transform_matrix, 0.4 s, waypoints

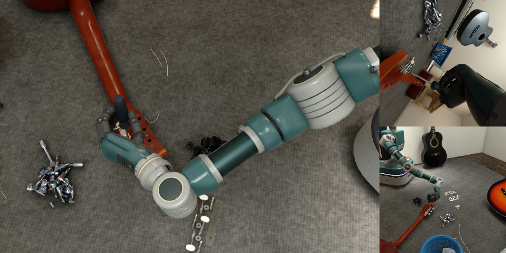R 607 -494 159, -56 -81 -18, 83 -56 -6, 18, tips 4 28 123, 21 60 125, 4 63 126, -13 64 123, -27 63 109. Camera 823 -87 1004, -34 -33 -88, -80 60 8
matrix: 0.056 0.825 -0.562 0.607 0.185 -0.562 -0.806 -0.494 -0.981 -0.059 -0.184 0.159; gripper: 0.018; thumb: 0.004 0.028 0.123; index: 0.021 0.060 0.125; middle: 0.004 0.063 0.126; ring: -0.013 0.064 0.123; little: -0.027 0.063 0.109

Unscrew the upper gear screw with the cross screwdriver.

matrix: 0.059 0.825 -0.562 0.607 0.178 -0.562 -0.808 -0.493 -0.982 -0.053 -0.180 0.155; gripper: 0.004; thumb: 0.009 0.050 0.116; index: 0.020 0.050 0.121; middle: 0.004 0.056 0.123; ring: -0.013 0.060 0.122
